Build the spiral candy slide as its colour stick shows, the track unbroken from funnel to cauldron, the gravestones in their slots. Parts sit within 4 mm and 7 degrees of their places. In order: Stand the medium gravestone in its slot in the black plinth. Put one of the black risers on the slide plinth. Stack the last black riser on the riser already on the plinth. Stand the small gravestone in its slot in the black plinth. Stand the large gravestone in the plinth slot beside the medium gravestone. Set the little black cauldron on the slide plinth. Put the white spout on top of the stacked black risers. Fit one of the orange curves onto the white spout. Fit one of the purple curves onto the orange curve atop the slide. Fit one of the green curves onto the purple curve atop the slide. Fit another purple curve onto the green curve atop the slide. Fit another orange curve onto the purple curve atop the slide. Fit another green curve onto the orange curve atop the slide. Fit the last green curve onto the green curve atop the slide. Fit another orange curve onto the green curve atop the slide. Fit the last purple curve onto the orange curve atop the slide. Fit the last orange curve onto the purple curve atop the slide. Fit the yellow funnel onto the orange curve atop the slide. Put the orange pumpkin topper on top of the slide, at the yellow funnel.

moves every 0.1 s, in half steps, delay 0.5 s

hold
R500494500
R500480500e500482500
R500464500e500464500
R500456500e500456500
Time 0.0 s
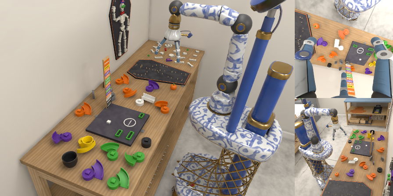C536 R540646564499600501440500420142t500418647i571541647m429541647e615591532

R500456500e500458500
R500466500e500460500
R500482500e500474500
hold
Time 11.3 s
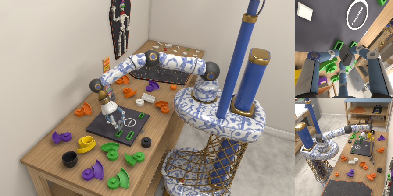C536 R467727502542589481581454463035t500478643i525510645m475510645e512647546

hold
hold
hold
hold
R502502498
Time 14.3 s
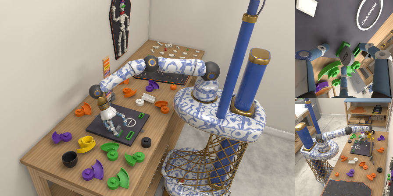C536 R466733500541590482582455464088t500448647i546526647m455526647e511652542

R588466470518518523500
R603484465519522527500
R609504464519524527500
R606520467517524527500
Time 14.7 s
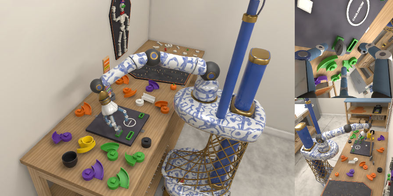C536 R470722498537592484582460459090t500447647i546526647m454527647e514638546

R592532469513522524500
R573538477509518519500
R546536486506512511500
R523530492503506506500
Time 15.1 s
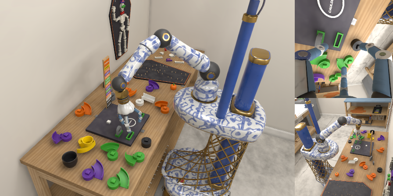C536 R491719491516599493580483442089t500447647i546526647m454527647e528612543

R509522496
R502516500
R500510500
hold
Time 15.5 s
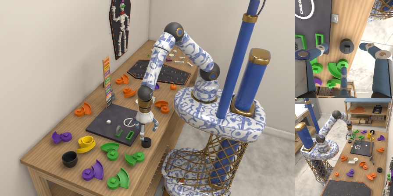C536 R506726485501600500572499431089t500447647i546526647m454527647e537604531

hold
hold
R500506500t500505500i496498500m504497500
R500514498500498500500
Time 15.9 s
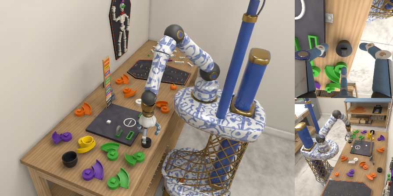C536 R507730485500600500572500430089t500447647i546526647m454527647e536605529

R499522494t500505500i496498500m504497500
R499530494t500505500i496498500m504498500
R500532498t500505500i496498500m504498500
R502530500t500505500i496498500m504498500
R502524500t500505500i496498500m504497500
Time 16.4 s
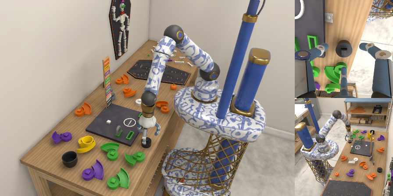C536 R507731485500600500572500431085t500450647i544525647m456525647e535606528

R500518500t500505500i495497500m504497500
Rt500505500i495497500m505497500
Rt500505500i495497500m505498500
R500500502t500505500i495497500m505498500
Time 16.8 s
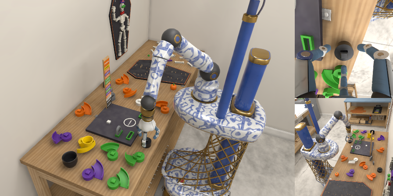C536 R507738484500600500573500431074t500456647i540523647m461523647e532611525

Rt500505500i495497500m505497500
Rt500505500i495497500m505497500
Rt500505500i495497500m505497500
Rt500505499i493496498m507496498
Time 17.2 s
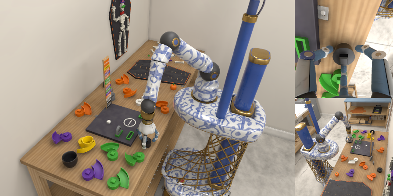C536 R507741484500600500573500431062t500462647i535520647m465520647e532612524

Rt500515494i480489491m520488491
R500498500t500525489i469482483m531482483
R500488500t500527488i466481481m534481481
R498474500
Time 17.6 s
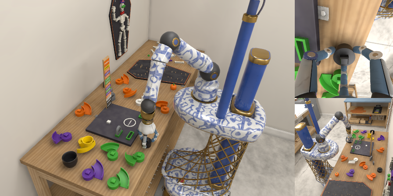C536 R507741484500600500573500431052t500467647i530517647m470518647e532612524

R491464506m533481482
R479456516
R453446533500504500500
R431440547500506500500
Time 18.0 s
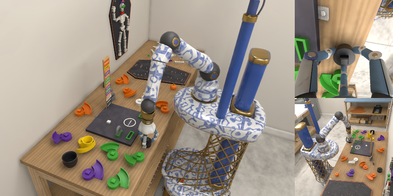C536 R507740484500600500572500431049t500469646i529516646m471517646e532611525

R419442555500508500500
R413450560500508500500
R409456561500508500500
R408464564500508500500
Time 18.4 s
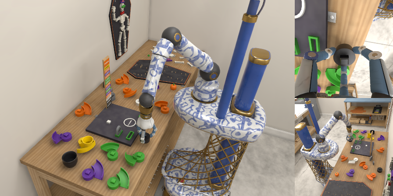C536 R502730488500600500572500430048t500469646i529516646m471517646e534607531

R404476564500508500500
R406488564500510500500
R411504559500510502500
R420520553500506502500
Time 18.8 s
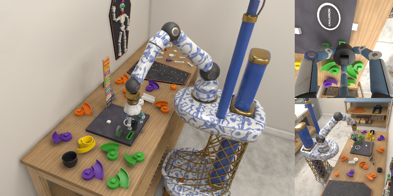C536 R485720499500600500568500427048t500469646i529516646m471517646e533606540

R440536541500504502500
R458548528500504502500
R475550517
R487546506500502502500
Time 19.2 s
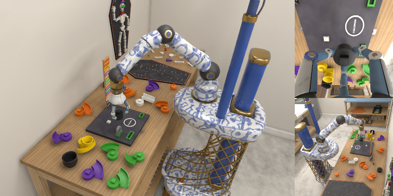C536 R462716515500600500562500422048t500469646i528516646m471517646e526615549

R496532501
R500520500
R502510500
hold
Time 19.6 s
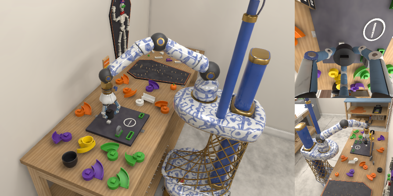C536 R452725522501600500560500420048t500469646i528516646m471517646e519626550

hold
hold
R500500502
hold
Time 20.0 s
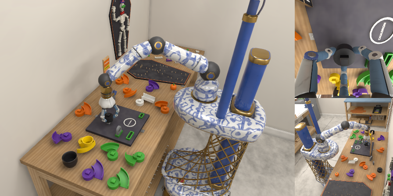C536 R452731523500600500559500420048t500469646i528516646m471517646e518629550

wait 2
R500502502
R501504504
R501506504502502500500
R501508504
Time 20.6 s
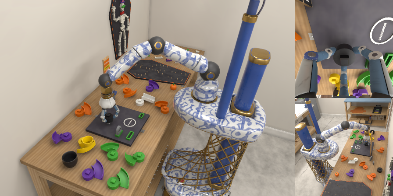C536 R452731523500600500559500420048t500469646i528516646m471517646e518629550

R500510502
R500512500
R500512500
R500512500
R500514502
